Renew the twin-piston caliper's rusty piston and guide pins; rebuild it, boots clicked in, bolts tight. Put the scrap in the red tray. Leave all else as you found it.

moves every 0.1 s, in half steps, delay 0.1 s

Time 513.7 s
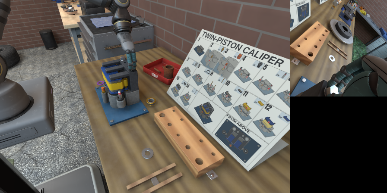C538 R486569387501600500499500400009t511527604i522546606m506551606e413503389

R499502502501634503500
R499502502501592503500
hold
hold
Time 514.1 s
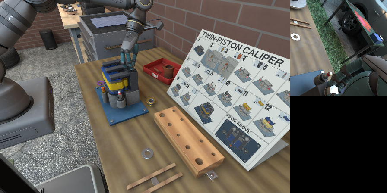C538 R485569387500600500438500422009t511527604i522546606m506551606e425513389

hold
hold
hold
Rt503515494i497492496m499490495
Rt502507497i498499498m499497497
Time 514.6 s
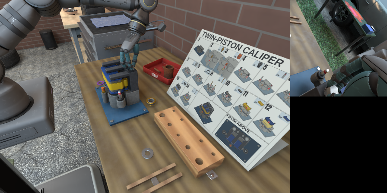C538 R485569387500600500434500425009t511527604i522546606m506551606e426514389

Rt501496500i499509500m499506499
Rt501492500i500513500m500509499
Rt501491501i500513500m500510500
Rt500492501i498509500m500506500
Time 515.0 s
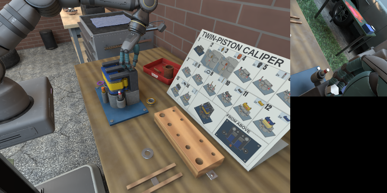C538 R485570387500600500434500425021t513523604i522555605m505557605e425514389

Rt500497500i498503500m500502500
R501498498
R501498498500478500500i500499500
R501498498500432500500
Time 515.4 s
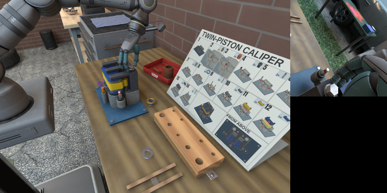C538 R485570387500600500435500424030t513518604i520561605m505561605e425513389

R501498498500386500500
R498498499500352500500
R498498499498338499500
R499498497498330499500
